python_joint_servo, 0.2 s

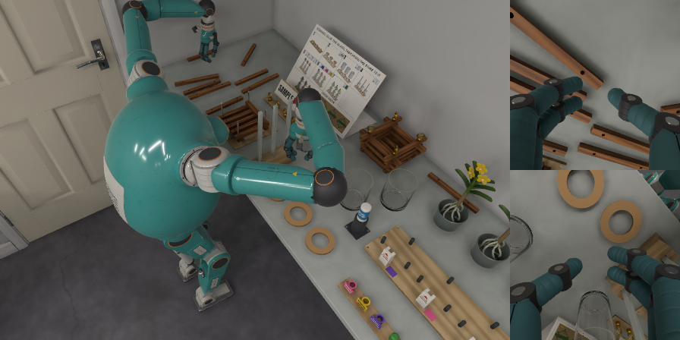R joints 100 83 -70 127 109 -91 -68, 351 -234 204, -1 -1 -100, -70 71 0, 25, tips 0 -22 146, 12 21 147, -12 20 146. L joints 77 98 -77 88 -77 78 33, 420 533 107, -1 1 -100, 90 43 -1, 26, tips 0 22 145, 12 -21 146, -12 -21 147. Torso joints 475. Base. Camera -240 -866 1178, 34 53 -78, 84 -54 1
right.servo_j([1.737, 1.445, -1.227, 2.214, 1.901, -1.583, -1.182])
right.gripper.move(0.025)
right.move_thumb(0.000, -0.022, 0.146)
right.move_index(0.012, 0.021, 0.147)
right.move_middle(-0.012, 0.020, 0.146)
left.servo_j([1.340, 1.705, -1.344, 1.544, -1.339, 1.364, 0.573])
left.gripper.move(0.026)
left.move_thumb(0.000, 0.022, 0.145)
left.move_index(0.012, -0.021, 0.146)
left.move_middle(-0.012, -0.021, 0.147)
torso.move(0.475)
base.move(0.000, 0.000, 0.000)

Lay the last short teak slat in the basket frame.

right.servo_j([1.736, 1.444, -1.228, 2.213, 1.900, -1.583, -1.182])
right.move_thumb(0.000, -0.021, 0.146)
right.move_middle(-0.012, 0.021, 0.146)
left.servo_j([1.371, 1.708, -1.426, 1.453, -1.315, 1.335, 0.775])
left.gripper.move(0.025)
left.move_index(0.012, -0.020, 0.146)
left.move_middle(-0.012, -0.020, 0.147)
